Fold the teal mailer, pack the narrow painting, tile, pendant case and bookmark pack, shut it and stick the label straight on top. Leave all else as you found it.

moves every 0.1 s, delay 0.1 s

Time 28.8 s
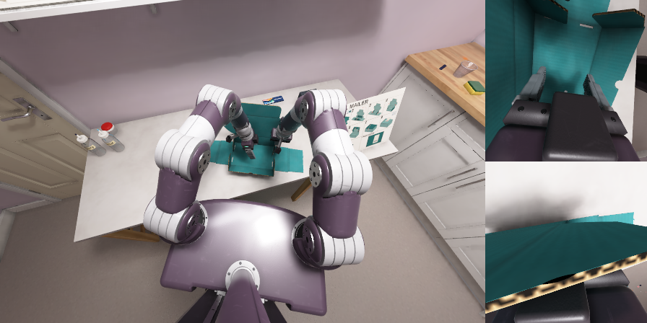C562 R544691380498596527599505489000e548576328 L512691369528596497488501401076e483580336

L456477484501500513500
L451491477501500514500
L449499473501500514500
L453503475501500512500
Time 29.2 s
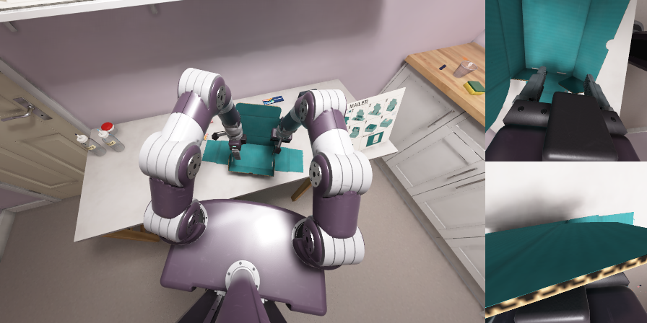C562 R544691380498596527599505489000e548576328 L492683361509600500489501401076e478566330

L472512487500500508500
L492520502
L501514517
L503504526
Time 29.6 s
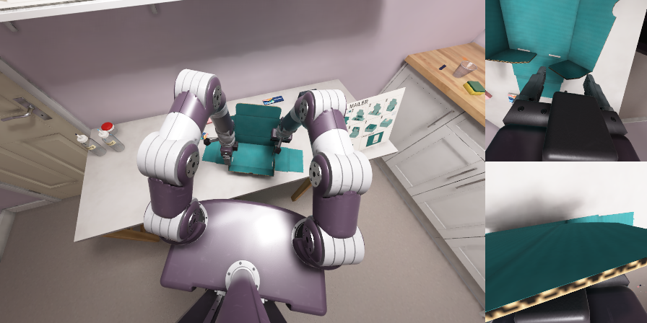C562 R544691380498596527599505489000e548576328 L483689358500600499489499401076e476567331

L503502527
L503506527
L504512526
L503516523
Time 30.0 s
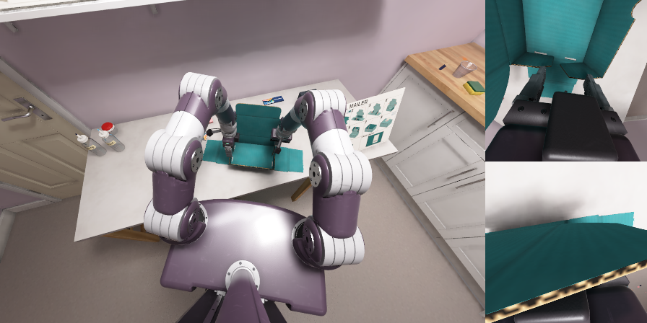C562 R544692380498596527599505489000e548576329 L484688371500600498488498401076e475572336

L501515512
L500512502
hold
hold
